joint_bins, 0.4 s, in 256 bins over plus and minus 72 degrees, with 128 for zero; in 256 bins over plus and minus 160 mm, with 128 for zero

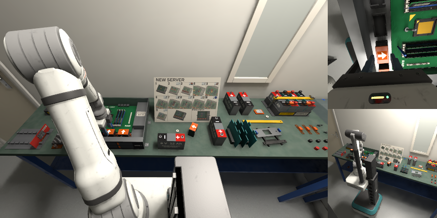R joints 65 27 123 0 31 -64, 246 -391 93, 0 1 -100, -2 -100 -1, 46. Torso joints 555. Base. Head -90 46. Camera -76 70 737, 0 -70 -72, -100 0 0

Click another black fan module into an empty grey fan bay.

142 115 131 128 137 139 131 128 128 128 128 128 128
